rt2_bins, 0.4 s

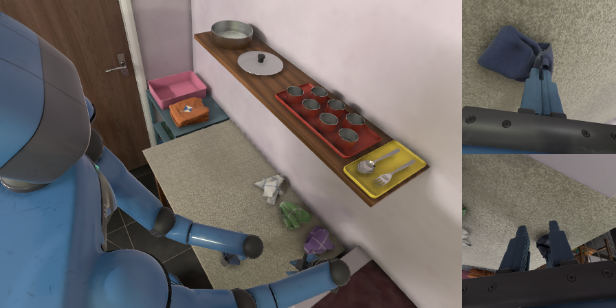R 573 -233 136, -13 45 -88, -82 -54 -16, 29. L 442 -24 80, 1 46 -89, 1 89 46, 4. Base. Camera 136 -359 1147, 39 54 -75, 85 -52 7

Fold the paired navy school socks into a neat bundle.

0 128 128 128 128 128 128 175 125 112 113 146 128 112 250 128 128 128
